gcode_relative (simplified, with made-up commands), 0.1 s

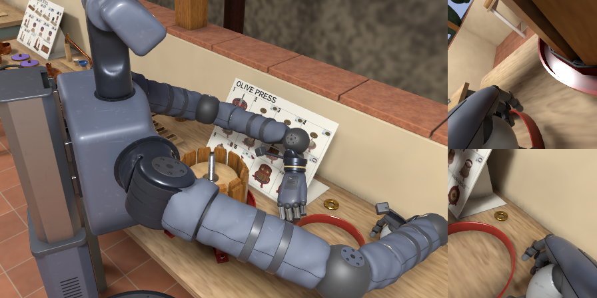R 620 -266 62, -24 24 -94, 71 70 0, 41, tips 15 8 125, 15 85 125, 6 44 74, -10 40 66, -21 39 60. L 465 -104 61, 16 -17 -97, 71 70 0, 41, tips 15 -8 124, 15 -85 126, 6 -43 74, -10 -40 66, -22 -39 59. Base. Camera -74 -744 833, 37 74 -56, 90 -42 4

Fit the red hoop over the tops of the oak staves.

T1 G91 G1 X0.0 Y0.0 Z0.0 A0.0 B0.0 C0.0 S41.1
T2 G91 G1 X0.0 Y0.0 Z0.0 A0.0 B0.0 C0.0 S41.4
